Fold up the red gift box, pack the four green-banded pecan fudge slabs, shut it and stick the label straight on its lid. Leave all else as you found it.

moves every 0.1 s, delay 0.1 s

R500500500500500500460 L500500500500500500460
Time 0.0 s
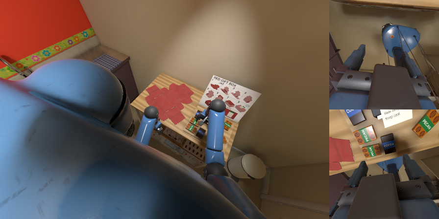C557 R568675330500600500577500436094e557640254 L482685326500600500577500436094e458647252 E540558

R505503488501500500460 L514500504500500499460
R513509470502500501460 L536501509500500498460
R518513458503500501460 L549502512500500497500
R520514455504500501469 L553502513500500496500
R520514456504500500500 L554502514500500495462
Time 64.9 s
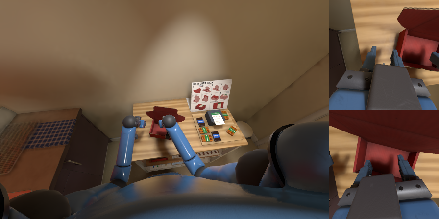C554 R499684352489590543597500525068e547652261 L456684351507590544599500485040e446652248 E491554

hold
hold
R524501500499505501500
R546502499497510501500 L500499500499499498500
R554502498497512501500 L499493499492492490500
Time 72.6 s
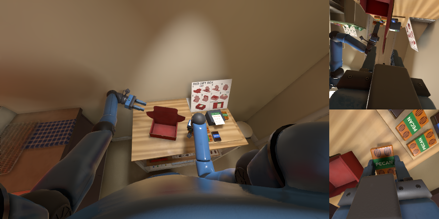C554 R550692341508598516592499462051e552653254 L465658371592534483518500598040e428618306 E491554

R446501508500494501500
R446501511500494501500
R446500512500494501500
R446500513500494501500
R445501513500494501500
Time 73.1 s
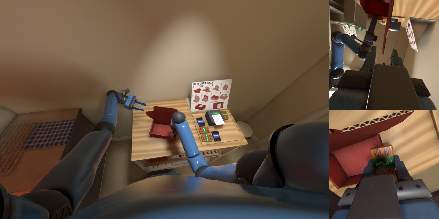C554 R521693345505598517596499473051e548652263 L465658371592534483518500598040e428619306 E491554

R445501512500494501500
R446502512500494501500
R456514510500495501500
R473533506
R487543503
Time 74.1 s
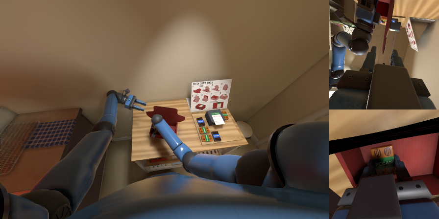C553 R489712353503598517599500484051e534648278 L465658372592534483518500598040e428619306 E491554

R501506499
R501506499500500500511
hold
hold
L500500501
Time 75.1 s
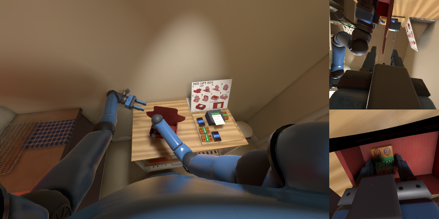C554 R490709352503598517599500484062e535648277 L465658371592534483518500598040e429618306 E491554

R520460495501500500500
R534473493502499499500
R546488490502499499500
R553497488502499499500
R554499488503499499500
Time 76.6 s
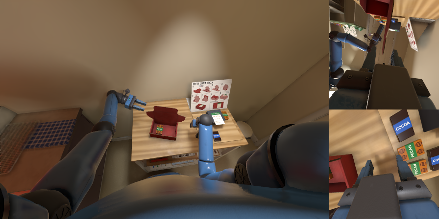C554 R563692352502595532600501491062e551653254 L465658371592534483518500598040e429618306 E491554

R549497525504499499500
R549497525504499499500
R549497525504499499500
R549497525504499499500
R549497525504499499500
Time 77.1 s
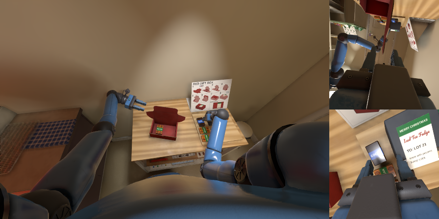C554 R589691366502592539600501493062e557651269 L465658372592534483518500598040e428618306 E491554

R549497525504499499500
R548497524503498499500
R548496524503498499500
R549496524504499499500
R549497524504499499500
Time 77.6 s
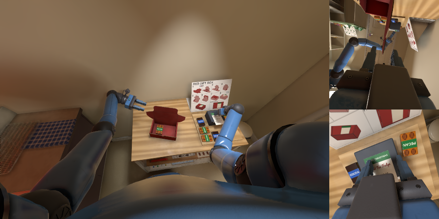C554 R616689379501589545600500497062e570646285 L465658371592534483518500598040e429618306 E491554

R546501523504499499500
R542507521503499500500
R530508515502500500500
R513504507
R502501501
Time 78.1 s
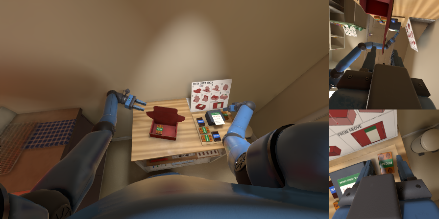C554 R636692390500587549600501498062e586634298 L465658371592534483518500598040e428618306 E491554

hold
hold
hold
hold
hold
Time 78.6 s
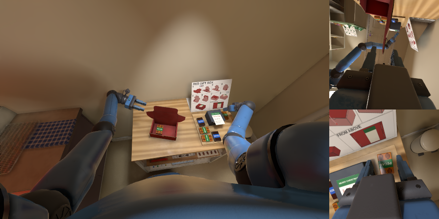C554 R637692390501587550600500498062e587633299 L465658371592534483518500598040e429618306 E491554

R499500500
hold
hold
R500499500
R500502499499499500506
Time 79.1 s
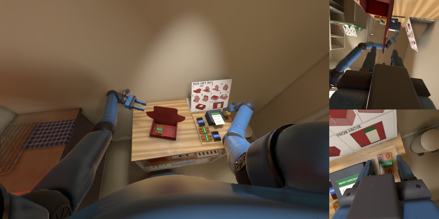C554 R636692390501587550600500498062e586634298 L465658371592534483518500598040e429618306 E491554

R501519496494495500500
R501537492489491499500
R500539492490492499500
R500533496495497500500
R500522499498499500500
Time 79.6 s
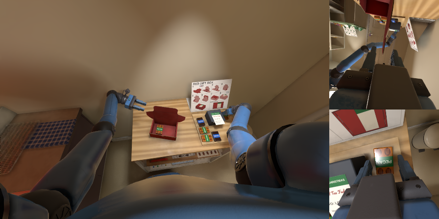C554 R636706387497592538600500508068e591627304 L465658371592534483518500598040e428618306 E491554

hold
R500500499
hold
hold
R500500500
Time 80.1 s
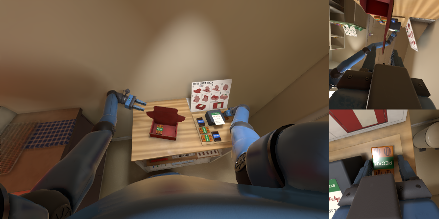C554 R637710387497593537600500509068e594622308 L465658372592534483518500598040e429618306 E491554

R500500500500501500460
R500500500500501500460
R499500500500500500460
hold
R500499499500500500460
R500499499500500500460
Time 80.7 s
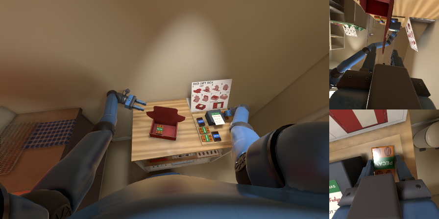C554 R636710387497593537600500508051e593622308 L465658371592534483518500598040e429618306 E491554

R501495500500500500490
R501481501500500500490
R500467500500500500490
R496460497
R487458494
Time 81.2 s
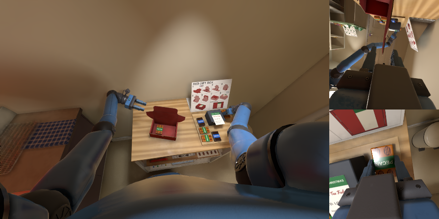C554 R637703387497593537600500508051e590627304 L465658371592534483518500598040e428618306 E491554

R476464489500501500500
R462481482500502500500
R452496478500502501500
R450501477500502501500
R450501477500502500500
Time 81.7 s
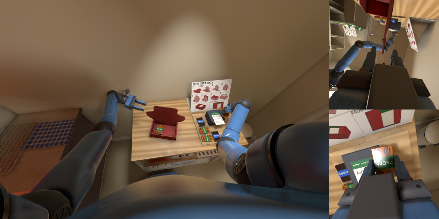C554 R621689380498593537600500505051e577641292 L465658371592534483518500598040e428618306 E491554

R449501476500503500500
R449501476500503501500
R449501477500502501500
R450501477500502501500
R450500476500502500500
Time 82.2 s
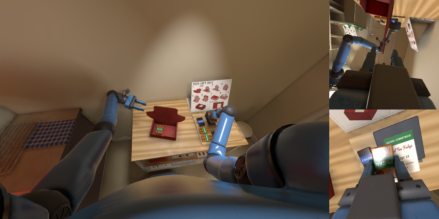C554 R594689367500593537600500500051e560650274 L465658371592534483518500598040e429618306 E491554

R450500476500502500500
R450501477500502501500
R450501477500502501500
R451500477500503501500
R451500477500503501500
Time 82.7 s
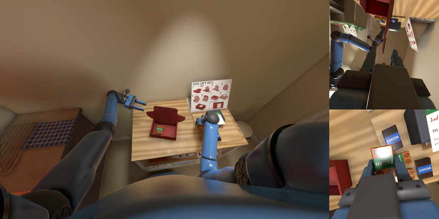C554 R566689354502593537600499496051e552653255 L465658371592534483518500598040e429618306 E491554

R450501477500502500500
R449501481500502500500
R448501491500503501500
R446501500500503501500
R445502508499503501500
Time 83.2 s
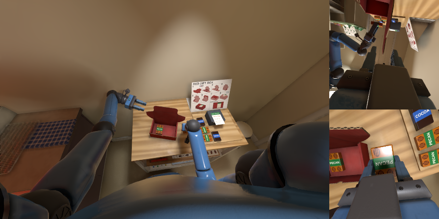C553 R539689344505593538599499490051e554652246 L465658372592534483518500598040e428618306 E491554

R446504512499503501500
R447507513500503501500
R455516510
R474533506500501500500
R490545502
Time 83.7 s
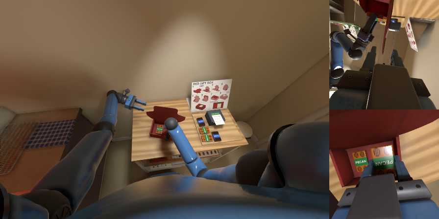C554 R511694348506593537599500484051e549652259 L465659371592534483518500598040e429618306 E491554

R498544500
R501534499
R501517499
R500504500
R500500500
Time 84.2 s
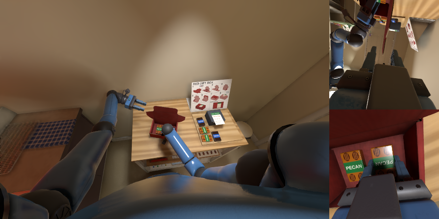C554 R508713349506593537599500484051e548652260 L465658371592534483518500598040e428618306 E491554

hold
hold
hold
hold
hold
R501500499500500500513
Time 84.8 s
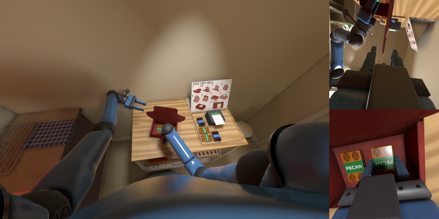C554 R508713349506593537599500484051e548652260 L465658371592534483518500598040e428618306 E491554

hold
hold
hold
R500498500
R500481500
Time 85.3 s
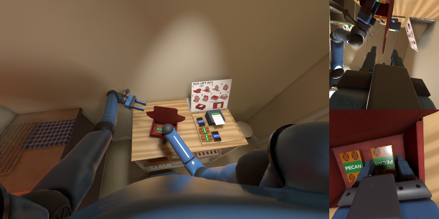C554 R509713349506593537599500484064e548652260 L465658371592534483518500598040e429618306 E491554

R500460500
R506452500499499500500
R514455500498499500500
R529472500496497500500
R544490500494495500500
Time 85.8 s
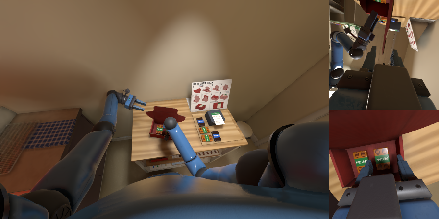C554 R513692349505593535599500486064e549652260 L465658371592534483518500598040e429618306 E491554

R552500500493494500500
R554501501493494500500
R553502500492494500500
R552502500492494499500
R552501500493494499500
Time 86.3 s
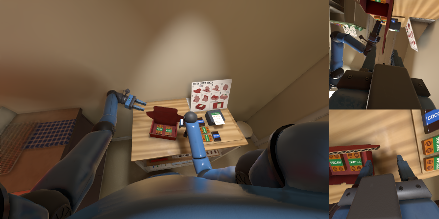C554 R541692349501597522600500497064e551653258 L465658371592534483518500598040e428618306 E491554

R553501500493495499500
R553502500493495499500
R553502500493494500500
R554501500493494500500
R552501500493494499500
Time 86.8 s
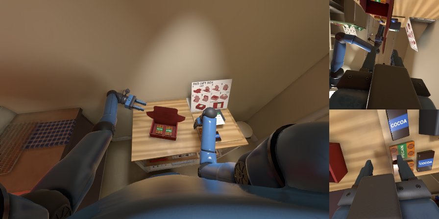C554 R570693349499600510600500509064e554652266 L465658371592534483518500598040e429618306 E491554

R535501500495496499500
R513500500
R502499500499500499500
hold
R499499500500500499530
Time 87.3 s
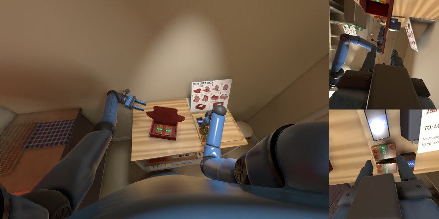C554 R582693349499600503599500514064e557651273 L465658371592534483518500598040e428618306 E491554

R500501500
R501503501
R501507501
R500510501
R500515500
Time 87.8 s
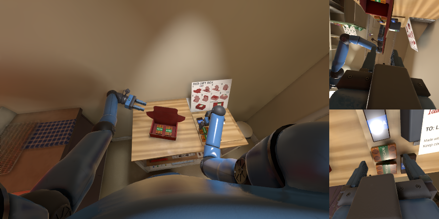C554 R582696349500600503599500514094e557651273 L465658371592534483518500598040e428618306 E491554

R500520500
R500523499
R500523499
R500522500
R500519500
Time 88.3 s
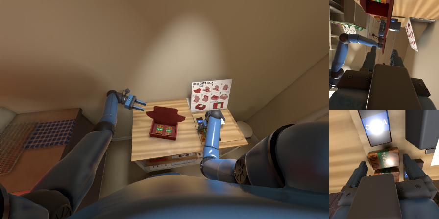C554 R582707350500600503599500514094e557651272 L465658371592534483518500598040e429618306 E491554

R500511500
R500504499
hold
hold
R500499500500500500460
R500499500500500500460
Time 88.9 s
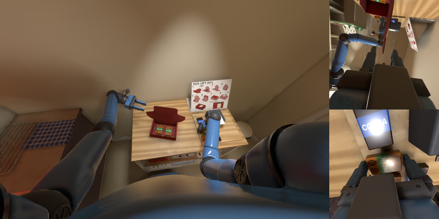C554 R582711350500600503599500514094e557651272 L465658371592534483518500598040e429618306 E491554

R500499500500500500460
hold
hold
R500500500500500500460
R499499500500500500490
R494484498500496500490
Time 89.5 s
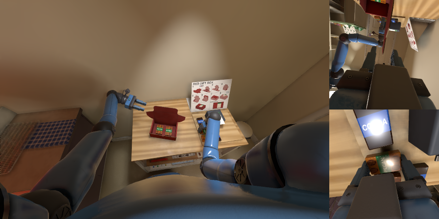C554 R582711350500600503599500514079e557651272 L465658371592534483518500598040e429618306 E491554

R486465496500491500490
R471466492500482500500
R456478488500473500500
R448485486500468501500
R447487487499467501500
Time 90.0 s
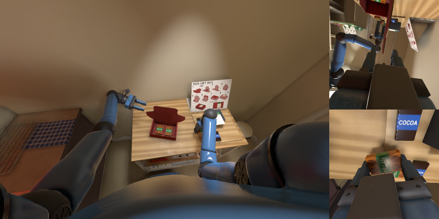C554 R564697345499600504586499550079e553652265 L465658371592534483518500598040e429618306 E491554

R448488487499468500500
R448489488500468501500
R446492494500473501500
R445496501499479501500
R445498508500484501500
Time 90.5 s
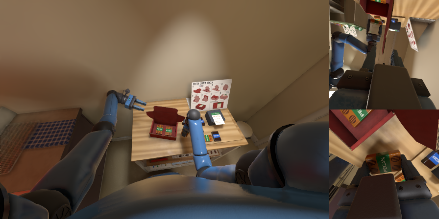C554 R538693340498600502552499585079e551652262 L465658371592534483518500598040e428618306 E491554

R445500512500487501500
R445501513500488501500
R445500513500489501500
R446500513500489500500
R446501513500489500500
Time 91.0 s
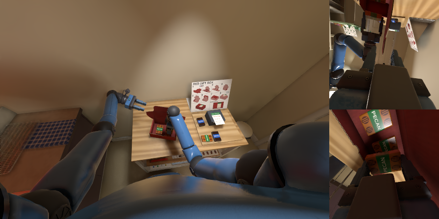C554 R509693346497600501530500595079e544650273 L465658371592534483518500598040e429618306 E491554

R452510511500490501500
R461523509500492501500
R476533506501495501500
R491535502
R500524500
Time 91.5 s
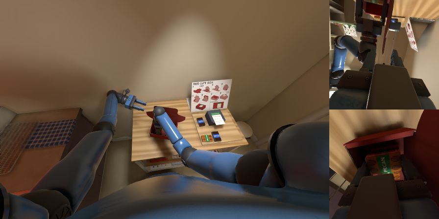C554 R489706351497600501516500599079e534646283 L465659371592534483518500598040e429618306 E491554

R501509499
hold
hold
R500501500500500500510
R500501500500500500505
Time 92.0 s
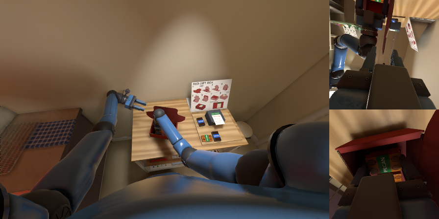C554 R489709351497600501516500599079e534646283 L465658372592534483518500598040e429618306 E491554

hold
hold
R500499500
R501481500500501500500
R504460499500502500500
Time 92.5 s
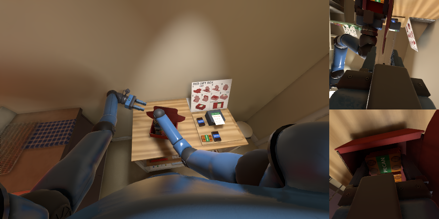C554 R489708351497600501517500599084e534646283 L465658371592534483518500598040e429618306 E491554

R518462496500509501500
R537477491500518501500
R549490488500523501500
R553496488500525501500
R553499488500525500500
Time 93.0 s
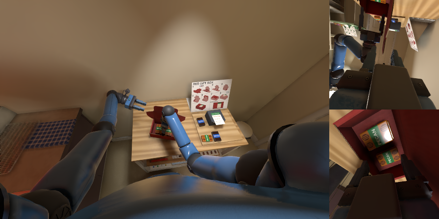C554 R508694347495600503547500588084e543650273 L465658371592534483518500598040e428618306 E491554

R552500488501525500500
R552500487501525500500
R552499487500526501500
R549499489500527501500
R545499491501529500500
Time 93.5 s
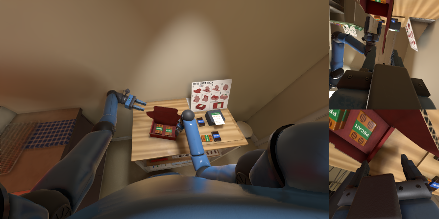C554 R536693341495600506583501556084e551652260 L465658371592534483518500598040e429618306 E491554

R536500493501531499500
R527500495501532499500
R523500497502532499500
R523500497502531499500
R522499496501531500500
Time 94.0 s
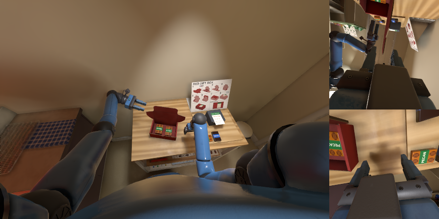C554 R551693338500599510600499505084e551653255 L465658371592534483518500598040e429618306 E491554

R522499496501531500500
R523500496502531499500
R523500496502531499500
R522500496501531499500
R522499496501531499500
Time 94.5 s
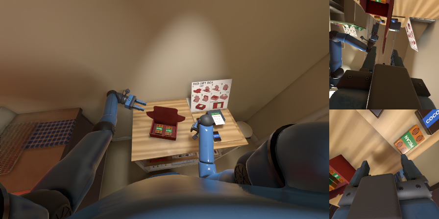C554 R563693336507599511585500448084e551653252 L465658371592534483518500598040e428618306 E491554

R522499496501531499500
R523499496501532498500
R522500496501531498500
R522500495500531499500
R522499495500531499500
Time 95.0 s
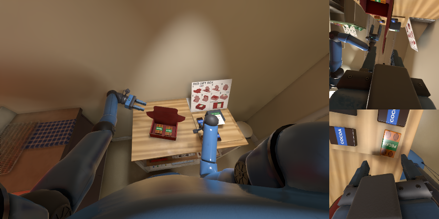C554 R577693334515599505535499406084e551653255 L465658371592534483518500598040e429618306 E491554

R522499496501530498500
R514500497501520498500
R505500498500508499500
hold
hold
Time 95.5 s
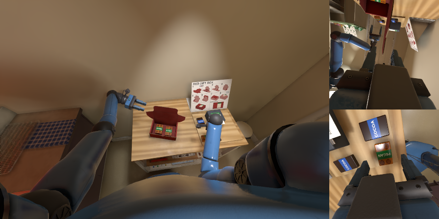C554 R583693332517598501504500400084e552653257 L465658371592534483518500598040e428618306 E491554

hold
hold
R501522501500500500484
R502542502
R501542501
R500531500
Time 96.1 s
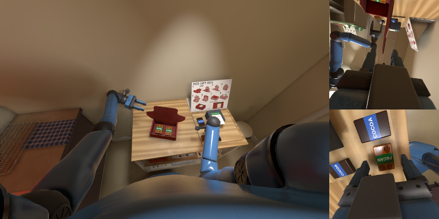C554 R584706333518598500505499400080e552653256 L465658371592534483518500598040e429618306 E491554

R499517499
R499505499
hold
R500500499
hold
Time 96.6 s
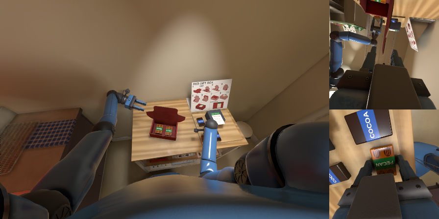C554 R584711333518598501505500400068e552653256 L465658371592534483518500598040e429618306 E491554

hold
hold
R500500500500500500460
R500500500500500500460
R500499500500500500460
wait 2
R500500500500500500460
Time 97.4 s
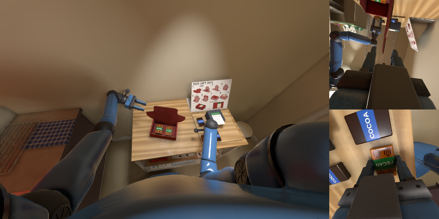C554 R584711333518598501505500400052e552653255 L465658371592534483518500598040e429618306 E491554

R500500500500500500490
R500500500500500500490
R496490500500498500490
R489472501500493500500
R477467503500486500500
R462478504500477500500
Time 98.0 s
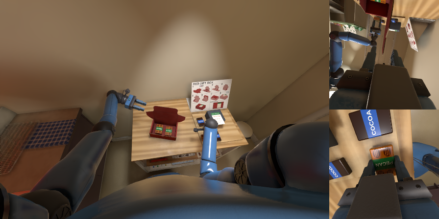C554 R581705333518598502510500400051e551653254 L465658371592534483518500598040e428618306 E491554

R453488505500471500500
R450491506500470501500
R450491506500470501500
R449492506500469501500
R449492506500469501500
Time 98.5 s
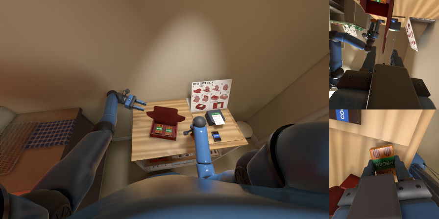C554 R557697336515598510557500418051e552653251 L465658371592534483518500598040e429618306 E491554

R449492506500469501500
R449492507500470501500
R449493508500472500500
R450495513500476500500
R451498519499482501500
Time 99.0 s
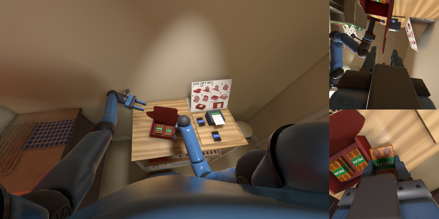C554 R529693339508598516592499461051e551653256 L465658371592534483518500598040e428618306 E491554

R457508522499487501500
R467522519500491501500
R479531513501495501500
R491534505
R499526500
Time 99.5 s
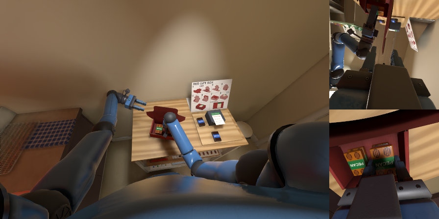C554 R509701348503599517599499483051e545651268 L465659371592534483518500598040e429618306 E491554

R501512499
hold
hold
hold
R501501500500500500513
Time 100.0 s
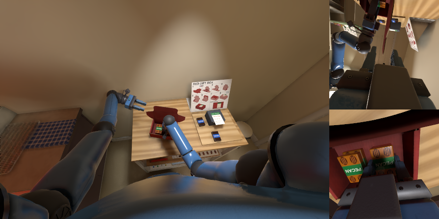C553 R509708349503598517599500484051e544651268 L465658372592534483518500598040e428618306 E491554

hold
hold
hold
hold
hold
